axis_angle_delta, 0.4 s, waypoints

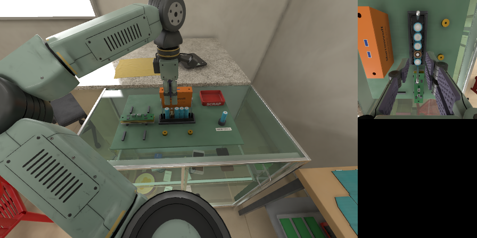R 633 8 134, 0 0 -100, -100 0 0, 30. Base. Head -3 47. Camera 236 -4 433, 69 -3 -73, -5 -100 0

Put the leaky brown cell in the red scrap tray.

position: -0.2 -0.1 -5.6; rotation: -0.18 -0.98 0.03 1.4
base: 0.0 0.0 0.0
head: 0.0 -0.1
